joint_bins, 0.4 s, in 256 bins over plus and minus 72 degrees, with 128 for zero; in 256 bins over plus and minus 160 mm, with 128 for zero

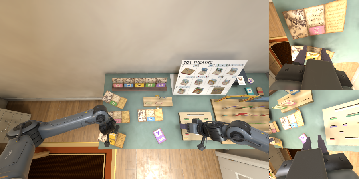R joints 43 84 -94 126 -28 -19 113, 265 -307 136, 17 30 -94, -1 -95 -31, 26. L joints 36 37 -83 108 -75 -47 136, 254 141 57, -2 1 -100, -29 -96 0, 49. Torso joints 743. Base. Head 0 69. Camera 216 0 890, 36 0 -93, 0 -100 0

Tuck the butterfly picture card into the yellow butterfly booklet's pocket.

128 128 128 128 128 128 128 70 127 127 126 123 136 127 121 129 128 128 128 128 128 128
